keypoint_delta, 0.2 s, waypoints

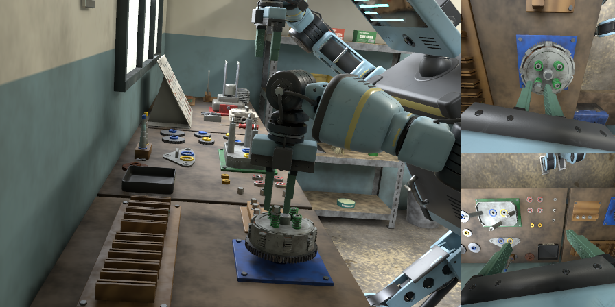R 101 72 1440, 0 100 0, 27 0 -96, 110. L 110 310 914, -2 100 1, 99 2 -15, 24. Base. Camera 434, 2 24 97, 100 -8 0

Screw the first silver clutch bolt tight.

R500500500 L500500500476499513524501487 B500500500
